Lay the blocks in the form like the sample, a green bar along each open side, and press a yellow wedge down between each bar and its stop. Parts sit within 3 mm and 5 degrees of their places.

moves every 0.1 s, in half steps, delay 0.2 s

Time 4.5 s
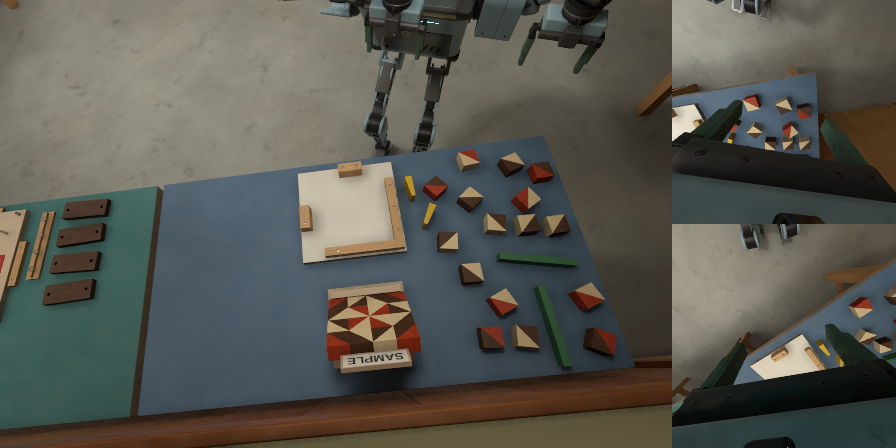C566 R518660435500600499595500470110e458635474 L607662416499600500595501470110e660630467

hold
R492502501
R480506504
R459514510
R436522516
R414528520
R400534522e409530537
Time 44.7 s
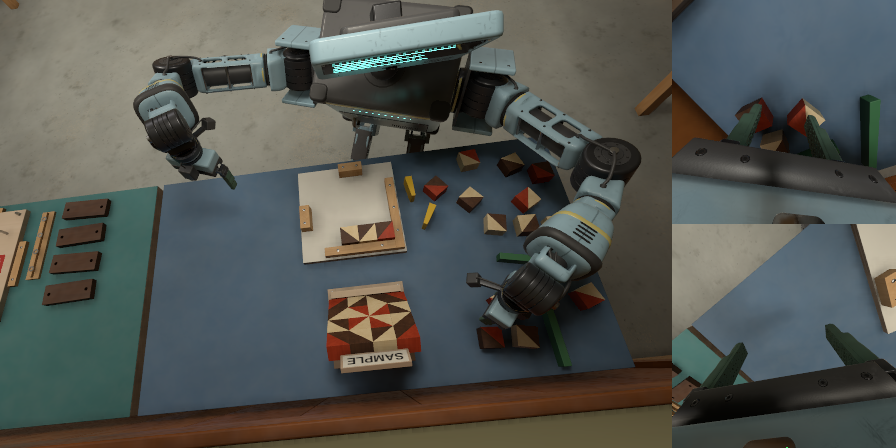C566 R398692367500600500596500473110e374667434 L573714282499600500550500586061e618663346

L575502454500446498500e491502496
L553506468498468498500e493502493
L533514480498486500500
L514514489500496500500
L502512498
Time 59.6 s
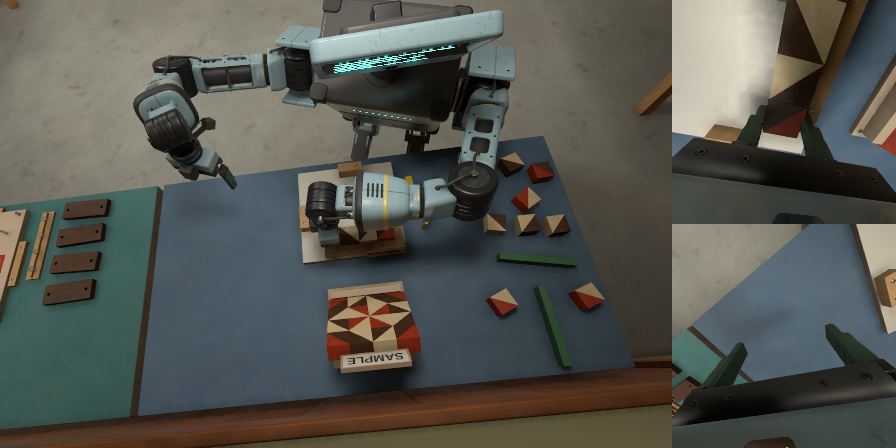C566 R398692367500600500596500473110e374667434 L473722337500600499508499400047e551665338

L504502497
hold
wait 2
L500482500
L502466500
L509460496
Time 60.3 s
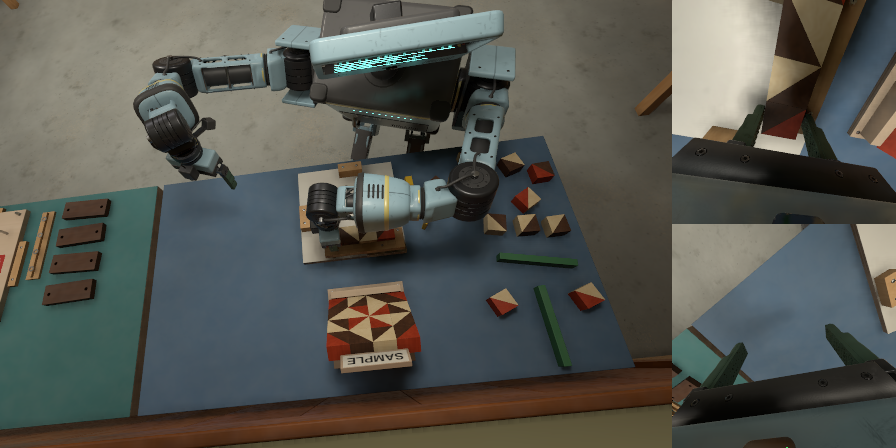C566 R398692367500600500596500473110e374667434 L474722337501600499508499400053e552665338

L524464489500496502508
L551478478500492500500e552482493
L578492469500490500500e575488488
L601500461500488500500e597500486
L618502454500486500500e614504491
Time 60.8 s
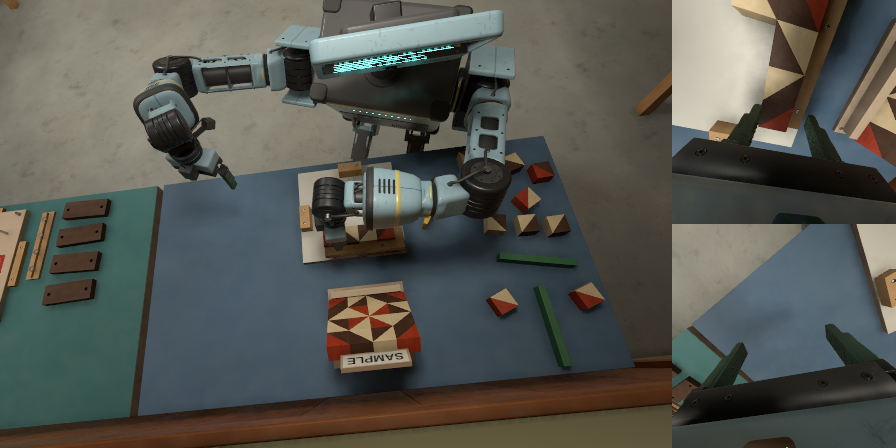C566 R398692367500600500596500473110e374668434 L482714333501600499511499401061e562660336

L623502451502486500500e616506499
L621500451502488500500e613510508
L621500451500488500500e606510515
L623500451500486500500e604512522
L621500451500486500500e595508527
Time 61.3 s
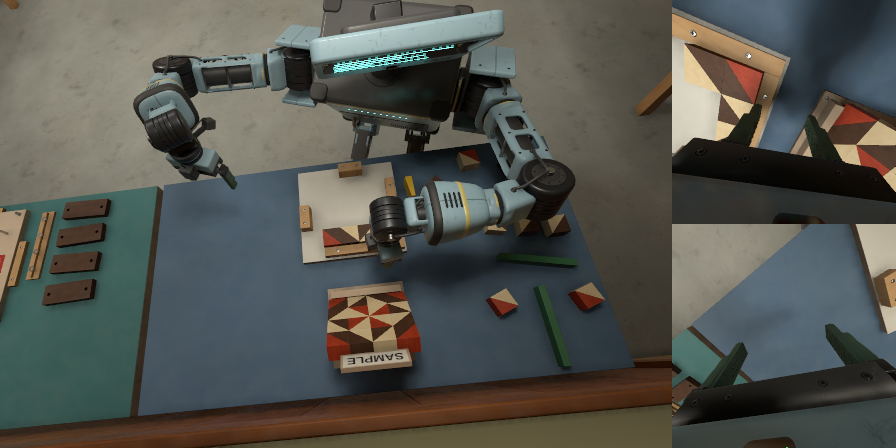C566 R398692367500600500596500473110e374668434 L513714319500600499523499403061e593662336

L623502451500486500500e587512531
L623502449500486500500e581516534
L621500449500486500500e569512534
L621500449500488500500e561512533
L621502451500488498500e555510535
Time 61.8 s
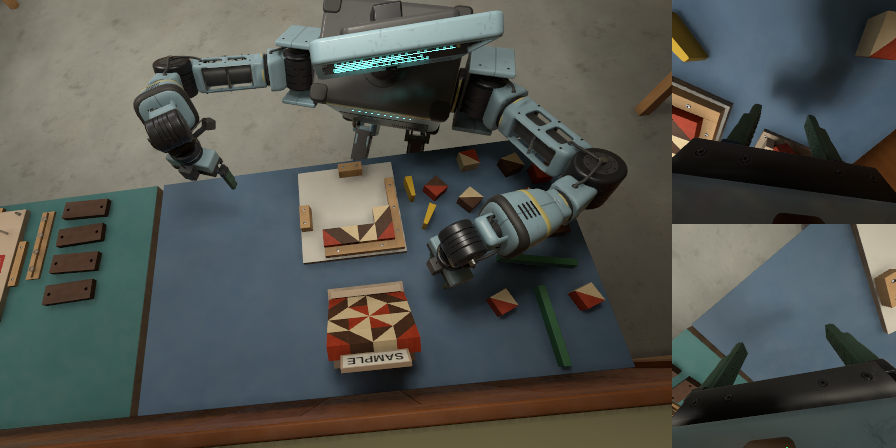C566 R398692367500600500596500473110e374668434 L547714305499600500536500407061e617666345

L608502458500488500500
L593502463500490500500
L566508472
L539514483500498498500
L517514493
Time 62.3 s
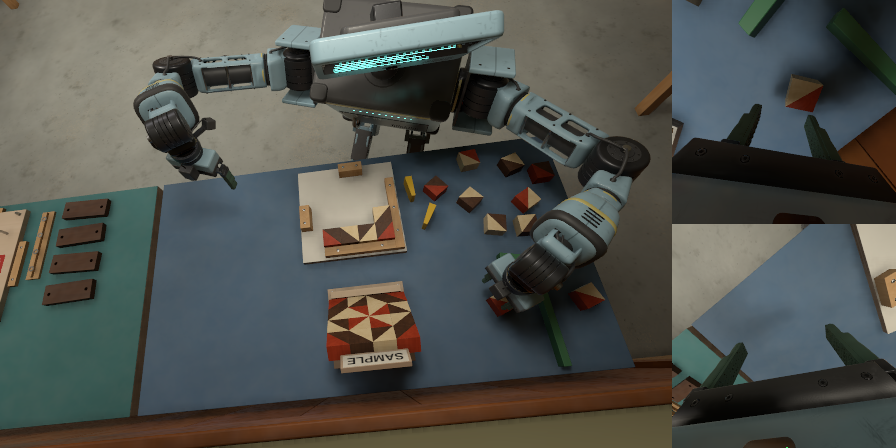C566 R398692367500600500596500473110e374667434 L576714293499600500546500411061e628669351

L506510497
L500506500
hold
L498502500
hold
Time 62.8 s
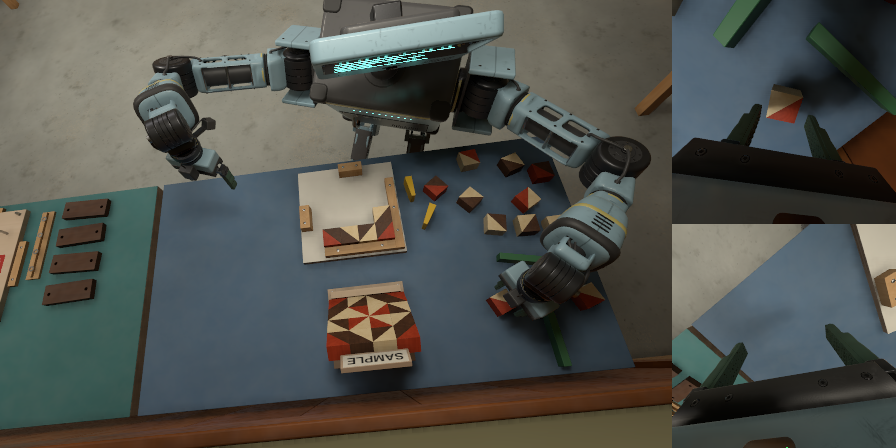C566 R398692367500600500596500473110e374667434 L579717291500600500546500411061e628670352

hold
hold
L500516500
L500534500
L502542500500500498500
L502536502
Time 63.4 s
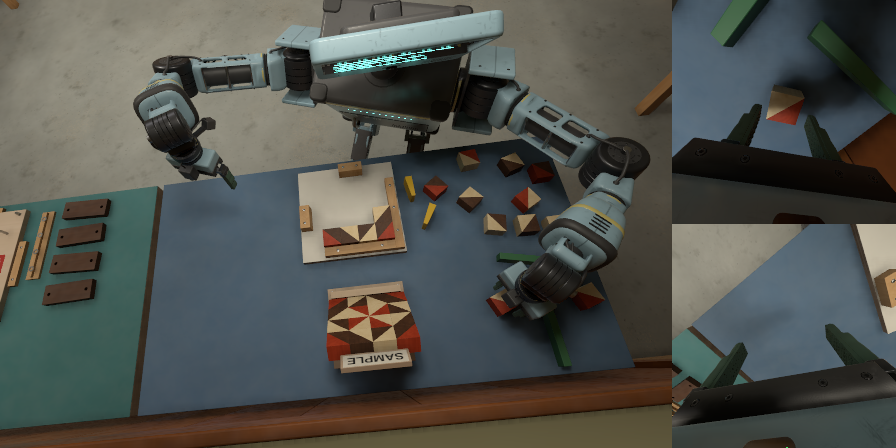C566 R398692367500600500596500473110e374667434 L579721291500600500546500411061e629672352

L500522502
L500508500500502500460
L500502500500502500460
L498500500500500500460
L498500500500500500460
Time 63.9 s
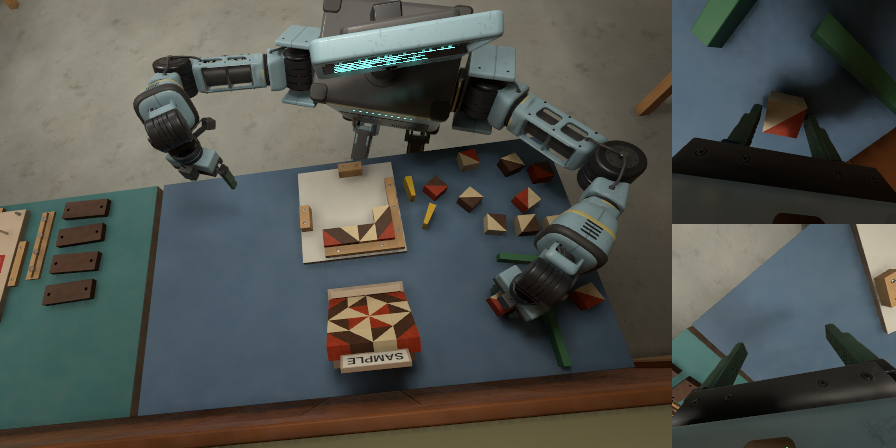C566 R398692367500600500596500473110e374667434 L579726291501600500545499411047e629674352

L500498500500500500490
L500482500500500500490e498488500
L500462500500500500490e498480502
L496438503e496476501
L491424506e491474498
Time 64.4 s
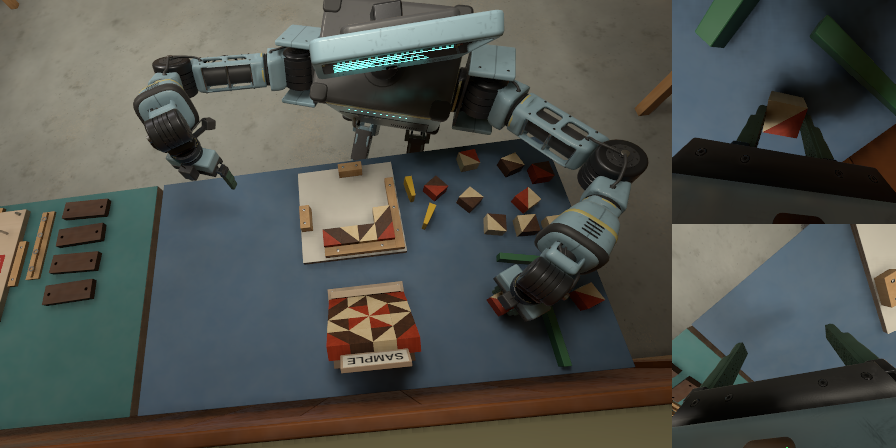C566 R398692367500600500596500473110e374667434 L579722291501600500545499411047e629671352

L475432517500504500500e489474496
L455456533500508500500e491480498
L428478552500512500500e489488494
L408492564500512500500e482486489
L399500571502512500500
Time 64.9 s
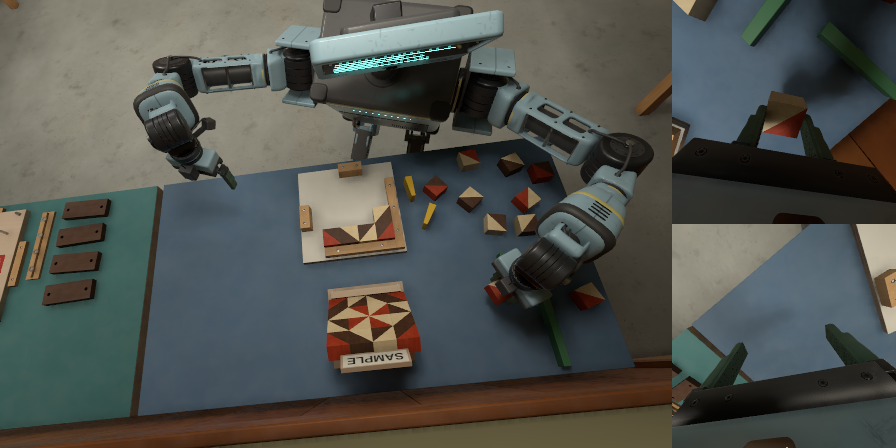C566 R398692367500600500596500473110e374667434 L569708298501600499540499408047e626666351

L398500574502514502500
L398500574502514502500
L398500574500512502500e448482473
L396500574500512502500e440478472
L396498574502514502500e427478471
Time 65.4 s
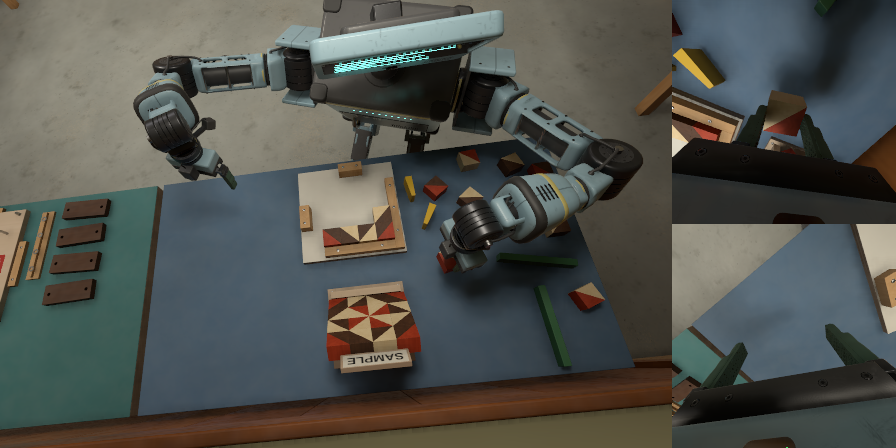C566 R398692367500600500596500473110e374667434 L542708319501600499529499404047e615662345

L396498574502514500500e417480471
L396498574500512500500e410480474
L398500574500512502500e403482479
L399500571500514502500e402482486
L408498564500512502500
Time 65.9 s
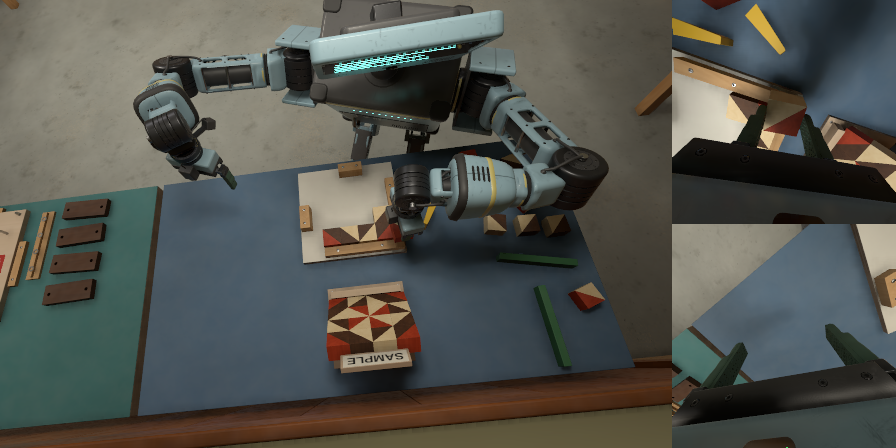C566 R398692367500600500596500473110e374667434 L514708340501600499517499401047e592656338

L419500556500510502500
L444504539
L468504524
L486504511
hold
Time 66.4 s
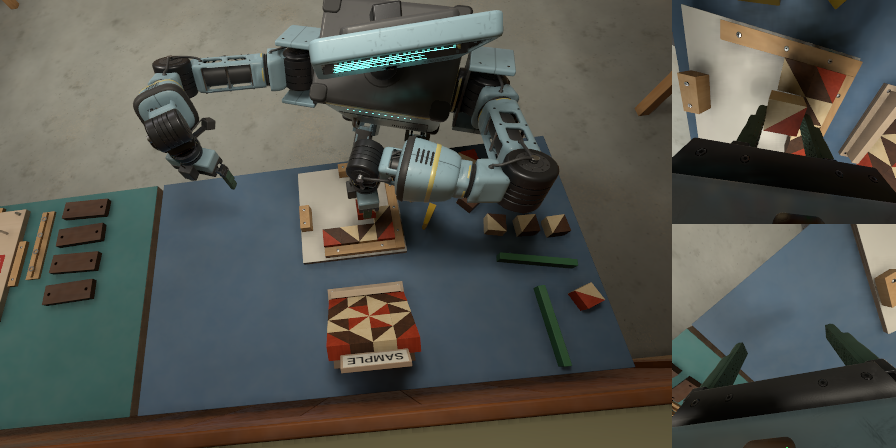C566 R398692367500600500596500473110e374667434 L496709354500600500510500400047e573654337

L500502498
hold
L502502500
hold
L500500500
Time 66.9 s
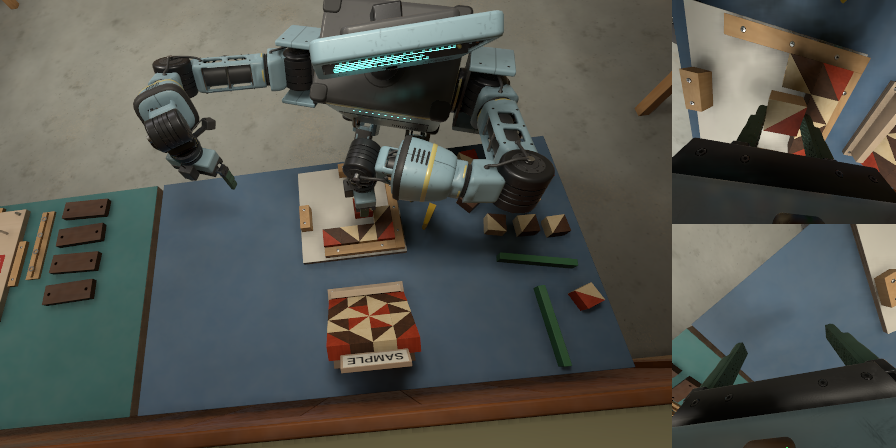C566 R398692367500600500596500473110e374667434 L495709354499600500510500400047e572655337

hold
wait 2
L500514502500504498500
L501528504
L501538504e497512496
L502540502e497514496
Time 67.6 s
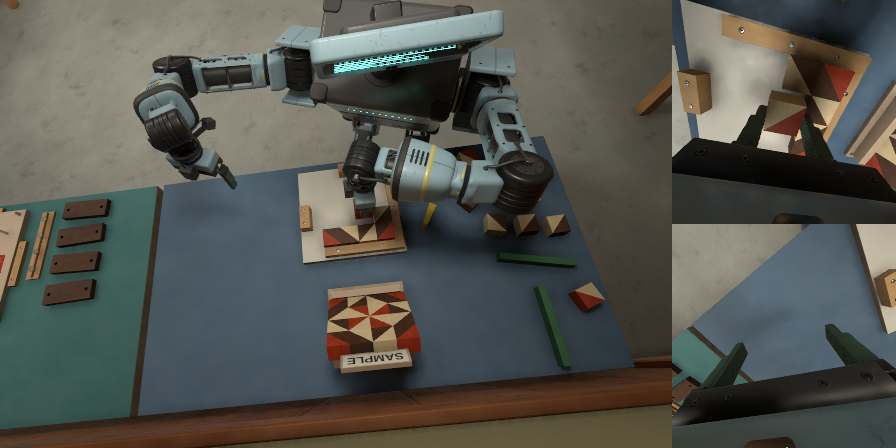C566 R398692367500600500596500473110e374667434 L495713354500600499508499400047e571656336

L502534502498502500500e499512496
L500524500
L502514500500500500500
L504508501
L506504501
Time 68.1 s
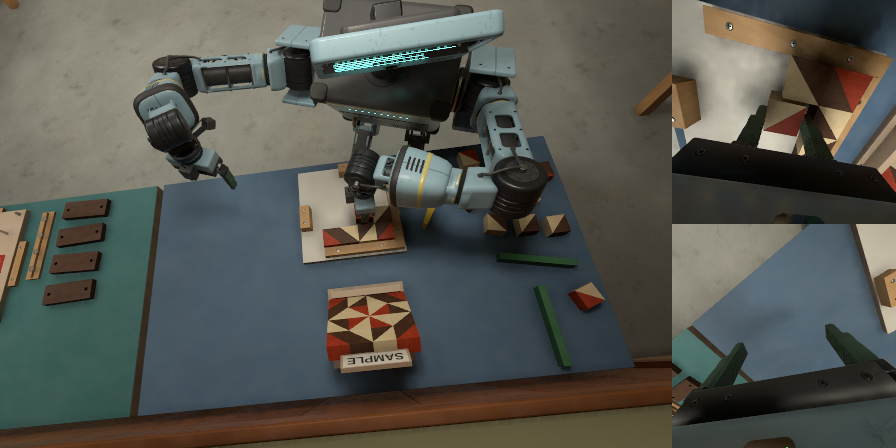C566 R398692367500600500596500473110e374667434 L495720355500600499507499400047e571659336

L504502501500500500510
L504502501500500498506
hold
hold
L500498498498500500500
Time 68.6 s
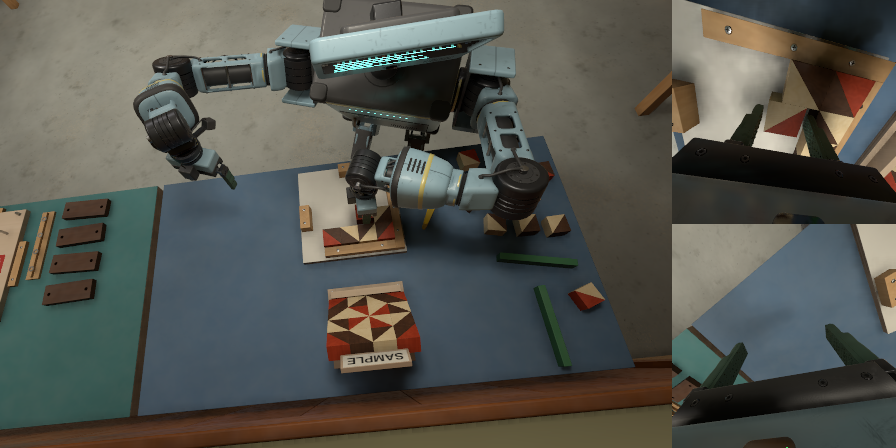C566 R398692367500600500596500473110e374667434 L496721355501600499507499400053e572660335

L500496498486500499500
L500496500473500497500
L500494500467500496500
L501494496467500498500
L502496487477500498500
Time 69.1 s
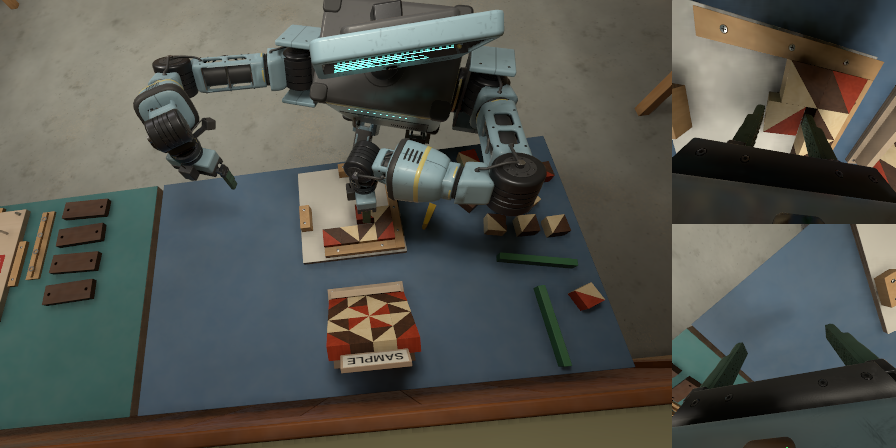C566 R398692367500600500596500473110e374667434 L496720354502598479507478403053e568655337

L502498479487500498500
L502498479
L501500484
L500500490
hold
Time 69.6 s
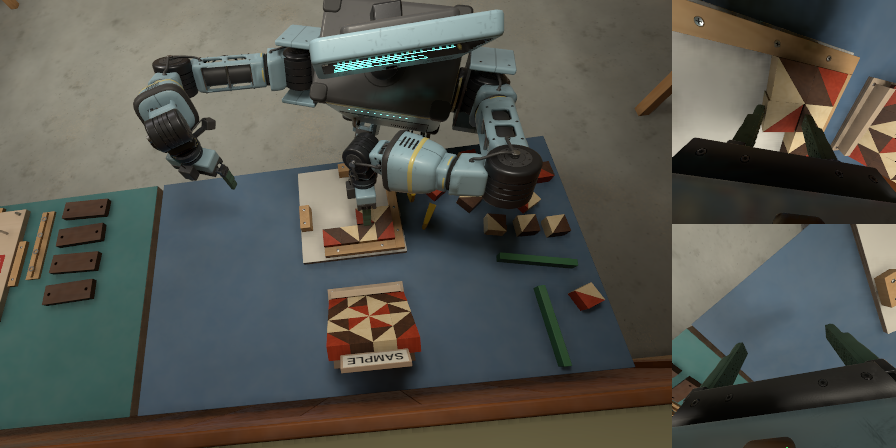C566 R398692367500600500596500473110e374667434 L497719350502595470507470405053e567652338

hold
hold
L500498502e499490504
L499492504
L499480504
L502470502
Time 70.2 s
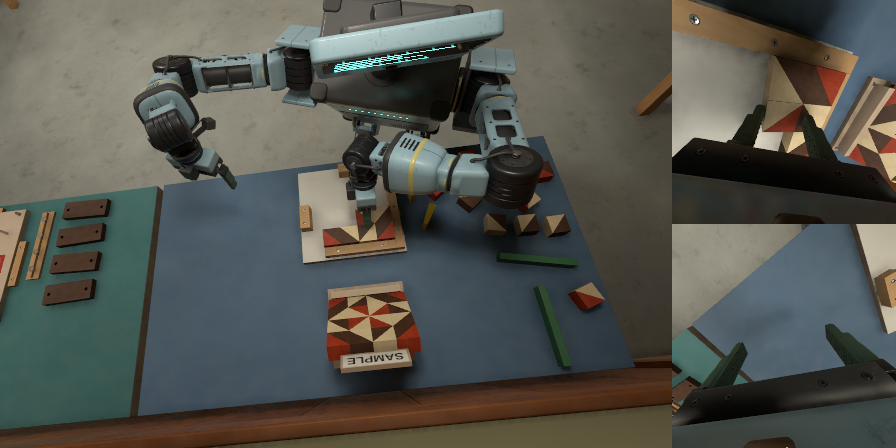C566 R398692367500600500596500473110e374667434 L497719350502596471507470405053e567651339

L512464498500494500500
L523466492502488500508
L547478481504476501500
L573494474506464501500
L597500466506458501500e592504503
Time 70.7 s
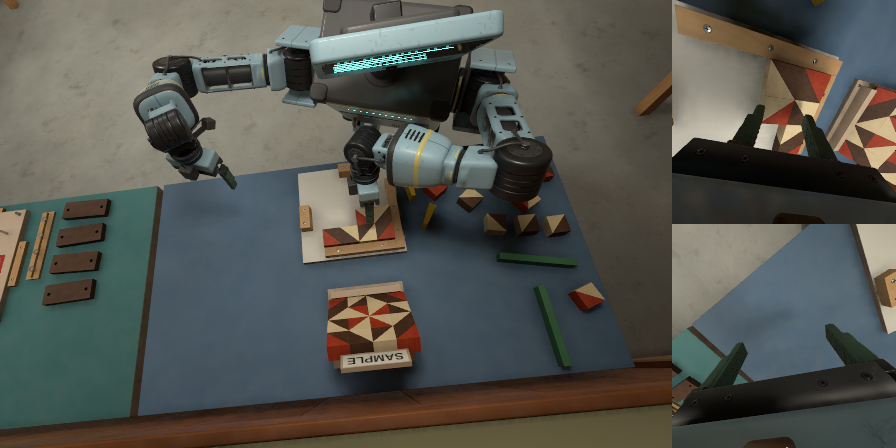C566 R398692367500600500596500473110e374667434 L500711349504596472513471405061e573648340

L610502459506454501500e608506511
L616500456507452503500e617516517
L616500456507454503500e617522525
L616502456507454503500e612522534
L614502457507454503500
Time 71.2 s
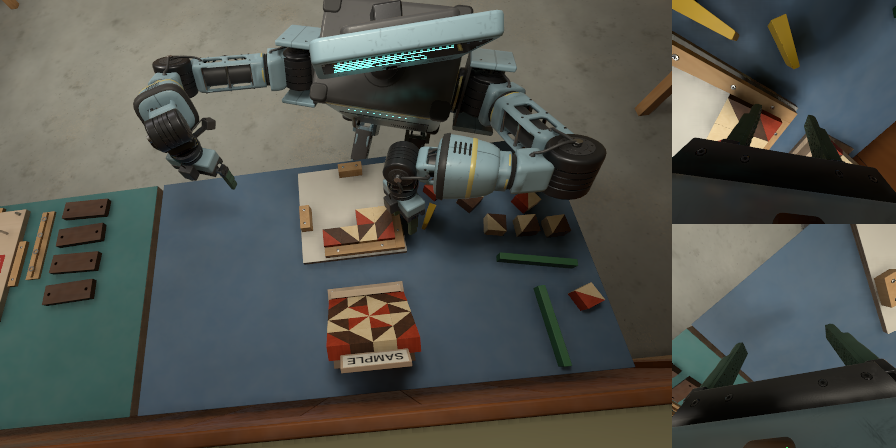C566 R398692367500600500596500473110e374667434 L528711338512597481552478417061e603651343

L612500457505454505500
L612500457503454506500
L614500457503454506500e579530553
L614500455503454504500e569526552
L612500455503454504500e560530550
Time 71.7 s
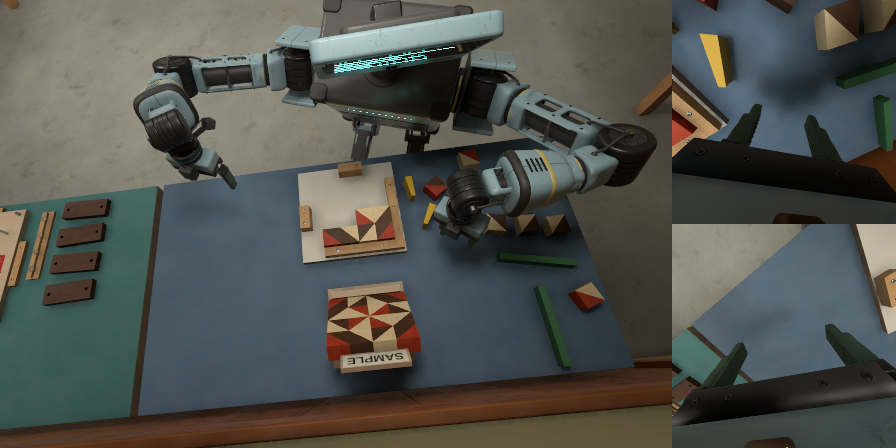C566 R398692367500600500596500473110e374667434 L559711326513599492583485446061e629660355

L610500455503454506500e549528546
L611500453501454506500
L613500453499454506500
L613502453499454506500
L611500453499454506500
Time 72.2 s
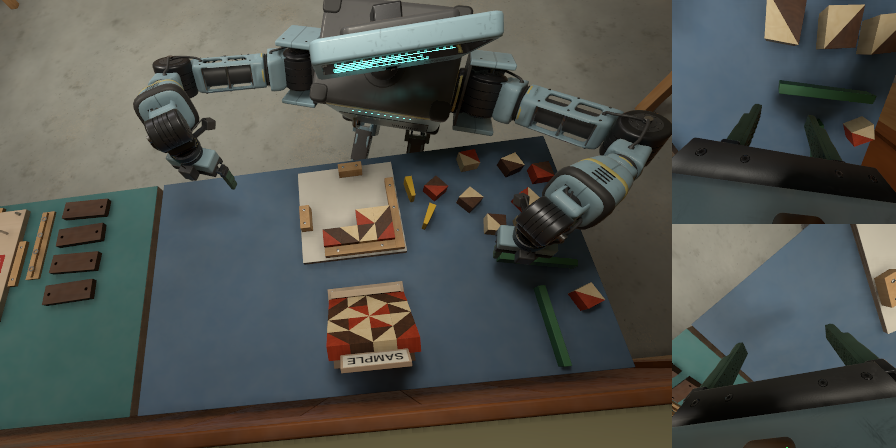C566 R398692367500600500596500473110e374667434 L590711313509600499599491487061e643668367

L611500453499454506500
L611502453499454504500e506502509
L600502455498460502500e501498504
L584504460496468503500e497500496
L560518473496480503500e500502498
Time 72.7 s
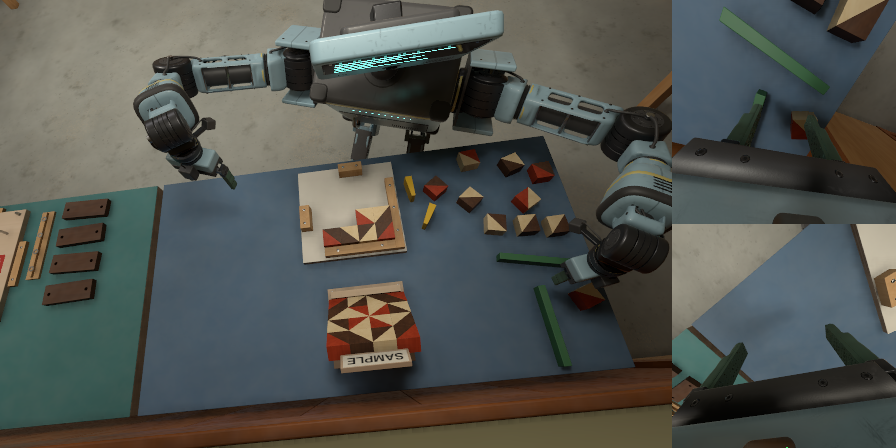C566 R398692367500600500596500473110e374667434 L620711300502600501595498530061e646671371

Re500504498 L538530483498492500500
L515528491
L504522497
L498510498
hold
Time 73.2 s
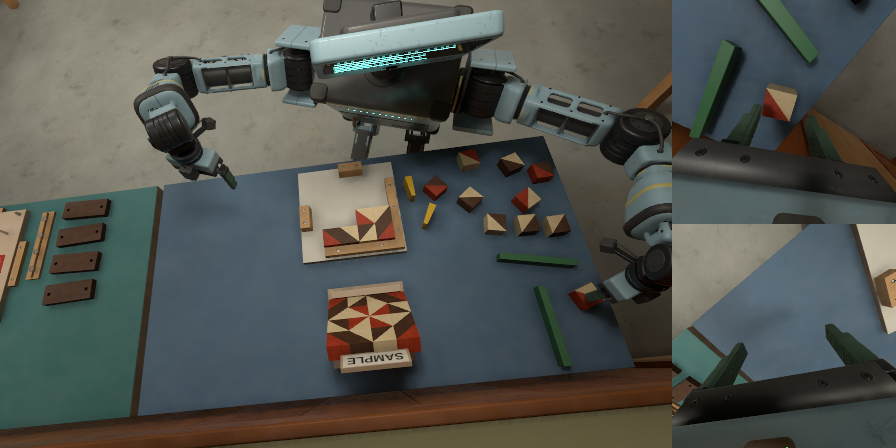C566 R398692367500600500596500473110e374668434 L632717294500600500591500542061e646673371

L500502500
hold
hold
hold
L496516499
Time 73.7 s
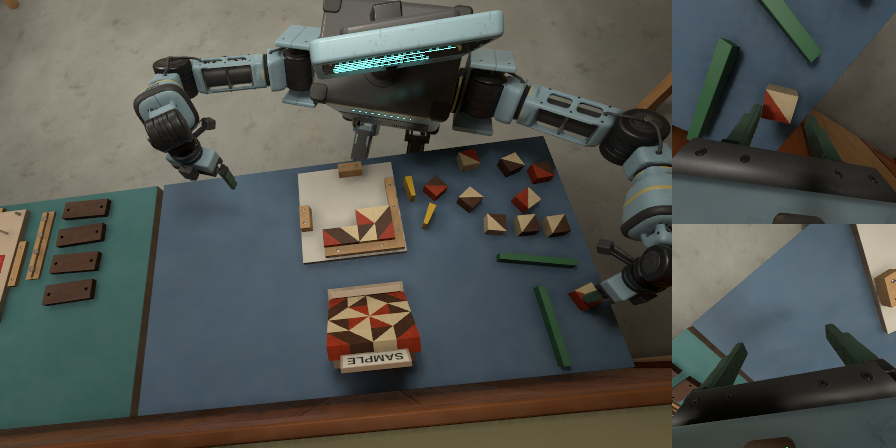C566 R398692367500600500596500473110e374668434 L632718294500600500591500542061e646673371

L491532496500500498500
L491538496
L491532498
L496520499500502500500
L500508500500502500460
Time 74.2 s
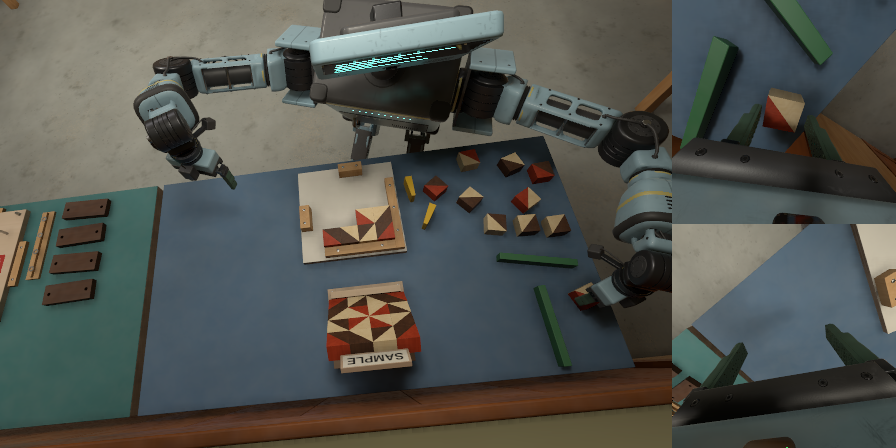C566 R398692367500600500596500473110e374668434 L630725294501600500591499542061e646674370

L500502500500500500460
L500502500500500500460
L500500500500500500490
L500498500500500500490
L500482500500500500490
L500462500
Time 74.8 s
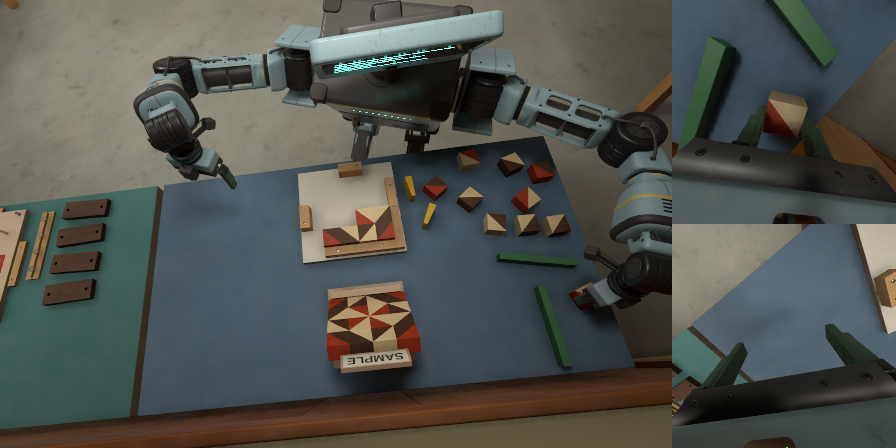C566 R398692367500600500596500473110e374668434 L630726293501600500591499541047e645675370

L496438501500502500500e496480499
L488424502500504500500e493472495
L469434510500514500500
L447458520500526500500
L420480531500536500500
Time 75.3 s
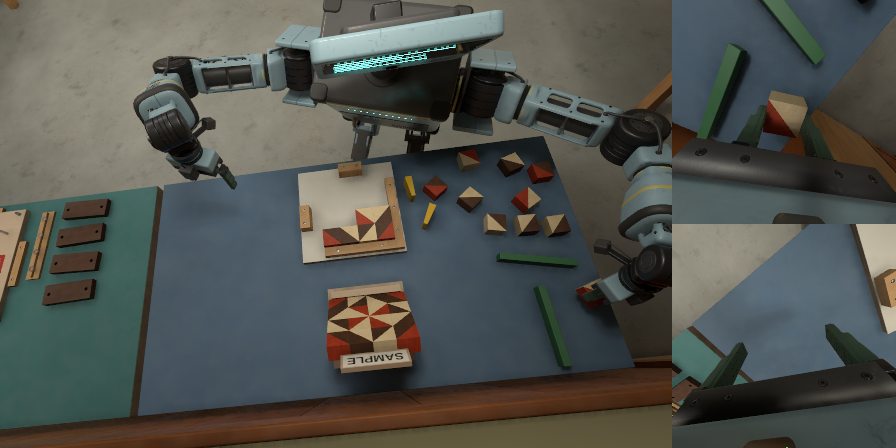C566 R398692367500600500596500473110e374668434 L628712294501600500592499538047e645670370

L399494539500540502500
L386500543500542502500
L380500544500544502500e490488488
L378500545502544502500e482480479
L380498546502544502500e477478474
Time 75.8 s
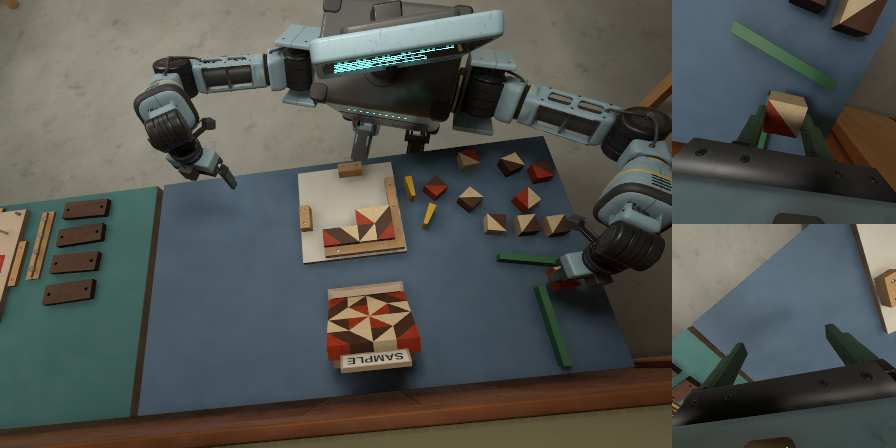C566 R398692367500600500596500473110e374668434 L604708304501600499600499504047e644669369

L380500546500544502500
L382500544500542500500
L380500544500542500500
L380500544500544502500e445468453
L380500546502544502500
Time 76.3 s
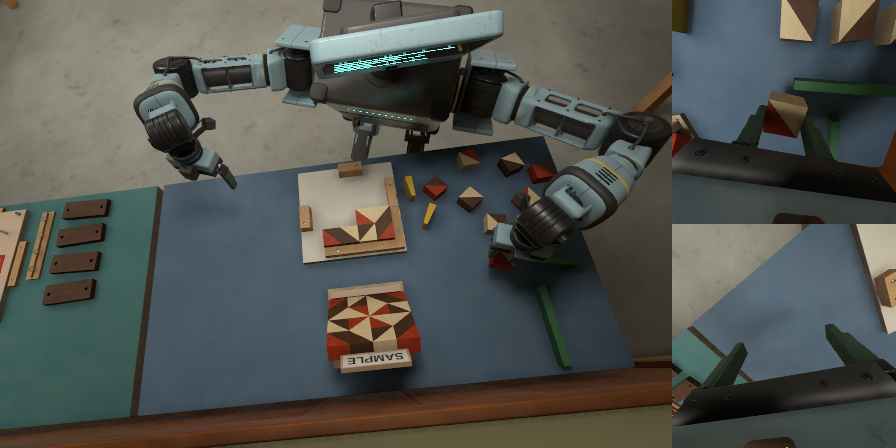C566 R398692367500600500596500473110e374668434 L572708317502600499593498464047e634663359

L382498546500544502500
L382500544500544502500
L382500544500542502500e410474454
L382498544500542500500e401472457
L382498544500544500500e395478462
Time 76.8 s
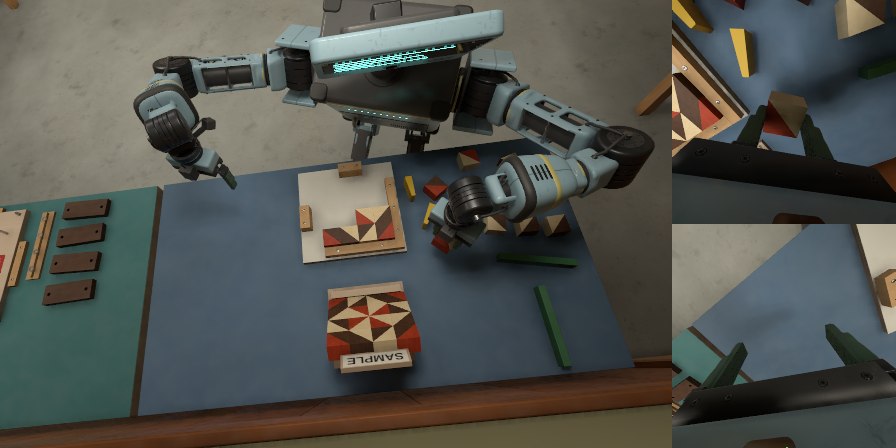C566 R398692367500600500596500473110e374668434 L539708330501600500570499429047e613655346

L382498544500544502500e390486467
L384500544500542502500e390490476
L382500544500542502500e383494483
L384500544500542500500e382498491
L395498538500538500500e394500499
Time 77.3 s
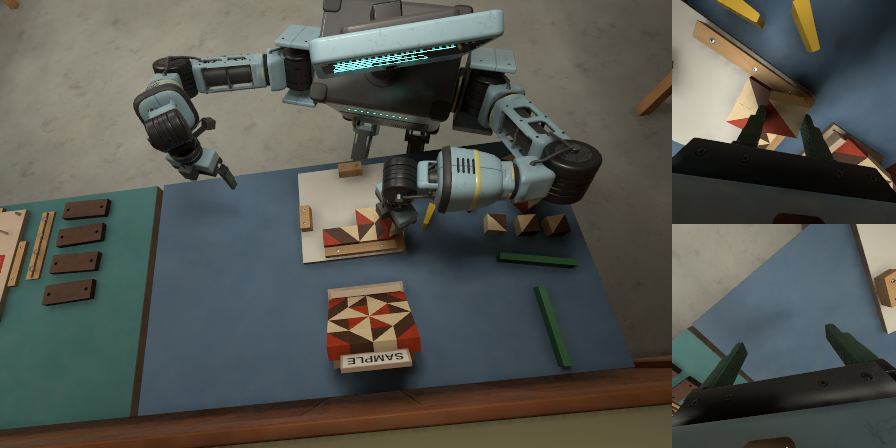C566 R398692367500600500596500473110e374668434 L508708343501600500536500407047e582651338

L412500532500530502500e411504504
L437502524500518502500e438500507
L462506513500508502500
L483506505
hold
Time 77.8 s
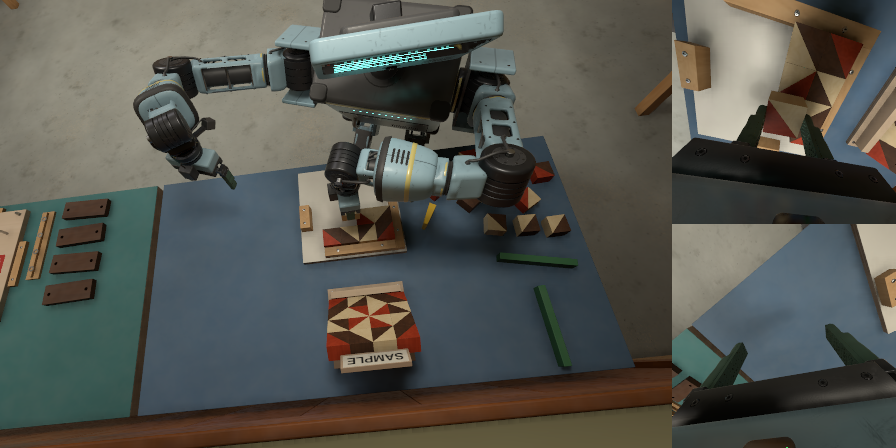C566 R398692367500600500596500473110e374668434 L484709353501600500510500400047e561652339

L502502500
hold
hold
hold
hold
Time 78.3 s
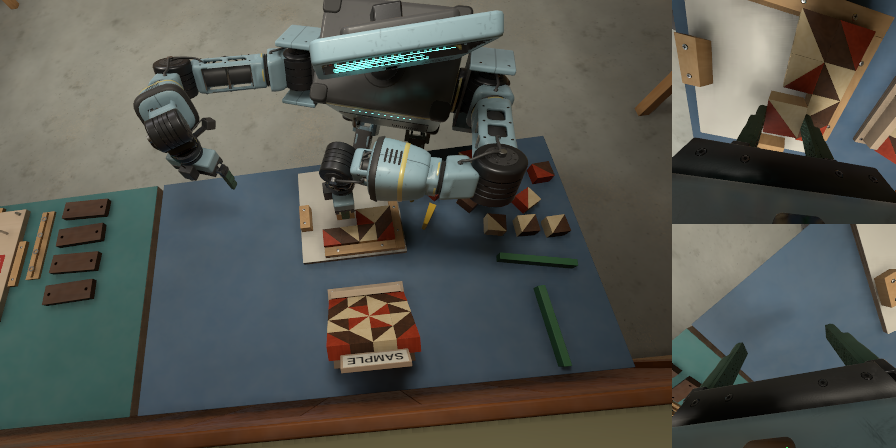C566 R398692367500600500596500473110e374668434 L483710353500600500509500400047e560652339

L502516500498502498500
L504532501495504497500
L502544502
L500544502
L500536500
L500526500
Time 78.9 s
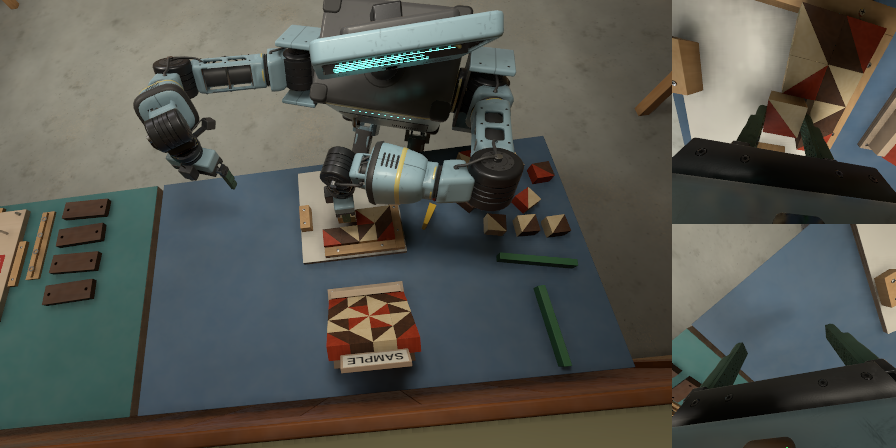C566 R398692367500600500596500473110e374668434 L483718354501600498507498400047e559656338

L502516502
L506508501
L506502499
L504502499500500500510
L504502499500500498506
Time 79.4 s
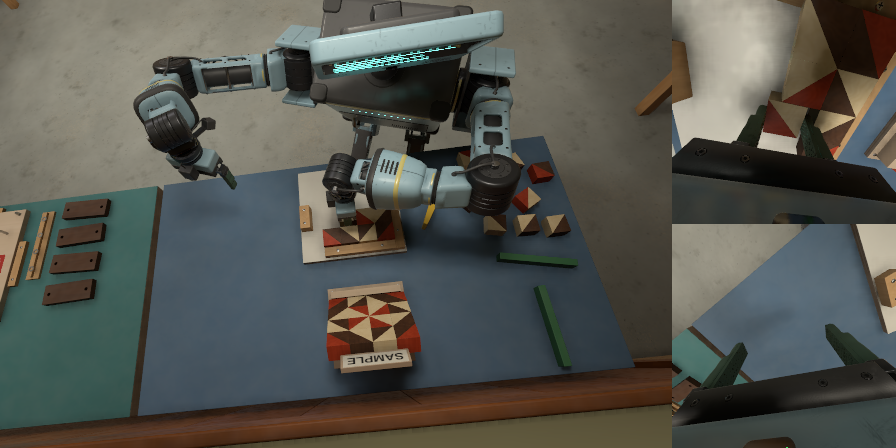C566 R398692367500600500596500473110e374668434 L484722354501600498507498400047e560658337

hold
hold
L500500500498500500500
L500496500486500499500e494474509
L500492500473500497500
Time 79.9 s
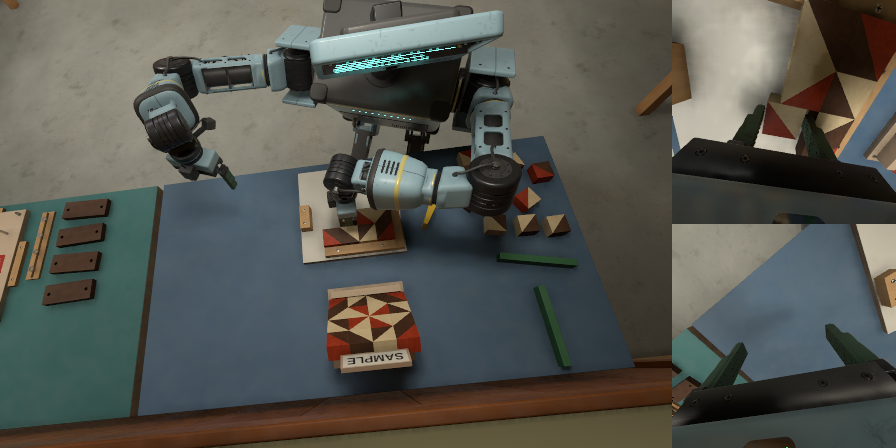C566 R398692367500600500596500473110e374668434 L484722353501600498507498400053e560658337

L500488500467500496500
L502490498467500496500
L502494487477500498500
L502498479490500500500
L502498477496500501500
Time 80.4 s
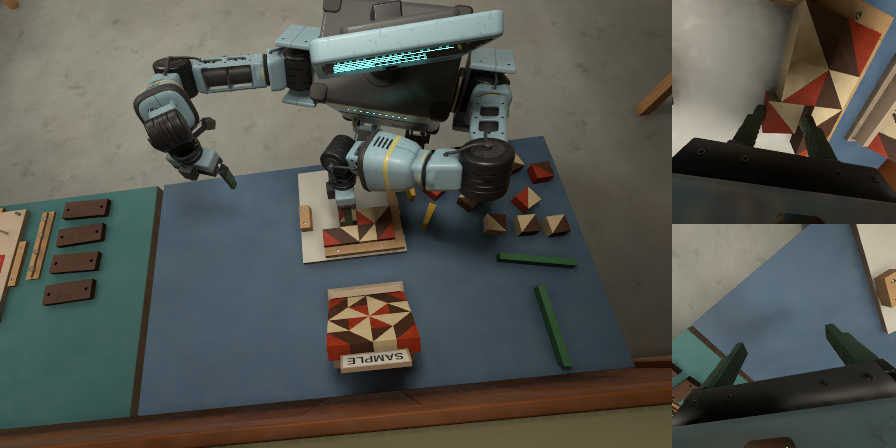C566 R398692367500600500596500473110e374668434 L484720352503596472507472404053e555649342

L501498482
L501500492
hold
hold
L500498500
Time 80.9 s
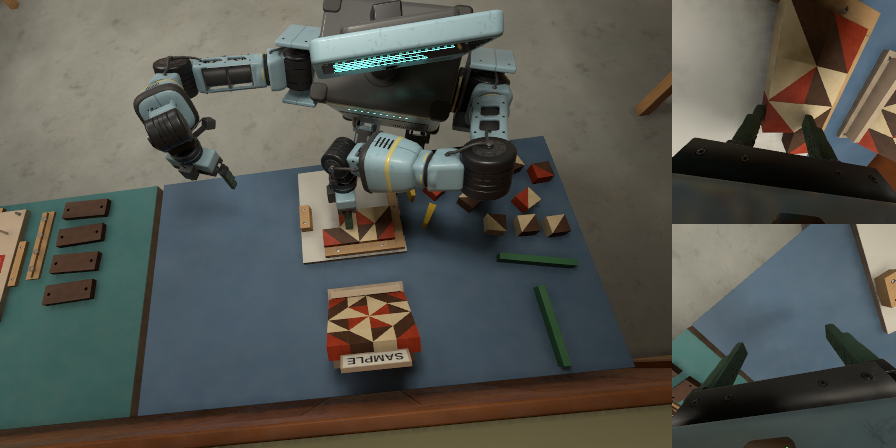C566 R398692367500600500596500473110e374668434 L485720349503596471507470405054e556649342

L499492504
L499480504
L500472502
L500468502504500499500
L499470504510500500500e511490502
L499482504521500502500e517506493
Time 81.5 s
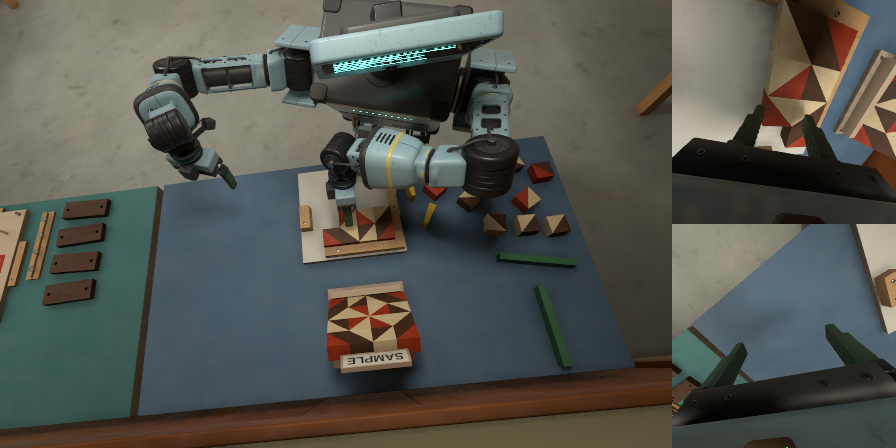C566 R398692367500600500596500473110e374668434 L485714350503596471507471405053e556647342

L499496506531500504500e521524484
L499502506534500506500
L499502506527500505500
L499500506517500503500
L499500504508500501500
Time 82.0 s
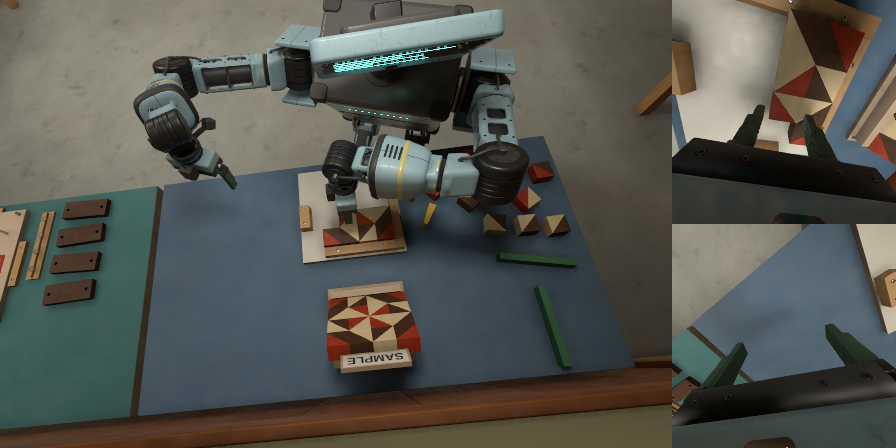C566 R398692367500600500596500473110e374668434 L485712352500600496508496400053e561652339

hold
hold
hold
B500498503
B500493509
B501488516
